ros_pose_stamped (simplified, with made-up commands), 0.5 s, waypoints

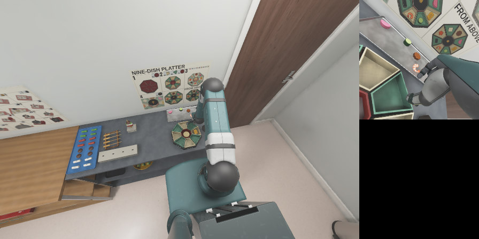R 578 -90 72, 3 -5 -100, 99 -13 3, 30, tips 15 16 124, 15 77 126, 6 43 74. Base. Camera 10 158 985, 55 -11 -83, -20 -98 0
pose: {position: {x: 0.5779, y: -0.0897, z: 0.0724}, orientation: {x: 0.752, y: 0.659, z: -0.008, w: 0.029}}
gripper: {position: 0.0299}
thumb: {thumb_x: 0.0154, thumb_y: 0.0155, thumb_z: 0.1243}
index: {index_x: 0.0155, index_y: 0.0774, index_z: 0.1256}
middle: {middle_x: 0.0064, middle_y: 0.0434, middle_z: 0.0741}
base: {forward: 0.0000, left: 0.0000, turn_left: 0.000}

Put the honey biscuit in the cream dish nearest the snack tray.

pose: {position: {x: 0.7432, y: -0.0900, z: 0.0599}, orientation: {x: 0.852, y: 0.508, z: 0.109, w: -0.064}}
gripper: {position: 0.0288}
thumb: {thumb_x: 0.0154, thumb_y: 0.0157, thumb_z: 0.1250}
middle: {middle_x: 0.0065, middle_y: 0.0435, middle_z: 0.0742}
